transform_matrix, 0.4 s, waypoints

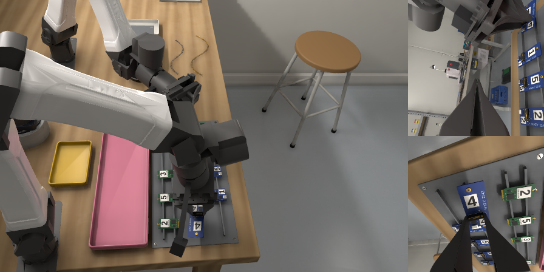R 368 -291 849, 20 21 -96, -97 21 -15, 22. L 372 -133 930, 60 -80 -7, -10 1 -100, 1. Camera 271 -613 1466, 18 63 -76, 98 -18 8
right matrix: -0.169 -0.966 0.195 0.368 -0.955 0.210 0.211 -0.291 -0.245 -0.151 -0.958 0.849; gripper: 0.022
left matrix: -0.797 -0.096 0.597 0.372 -0.600 0.013 -0.800 -0.133 0.069 -0.995 -0.068 0.930; gripper: 0.001

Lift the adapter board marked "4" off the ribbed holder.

right matrix: -0.638 -0.733 0.237 0.384 -0.722 0.676 0.148 -0.294 -0.269 -0.077 -0.960 0.849; gripper: 0.012
left matrix: -0.801 -0.095 0.591 0.372 -0.594 0.014 -0.804 -0.134 0.068 -0.995 -0.067 0.929; gripper: 0.000
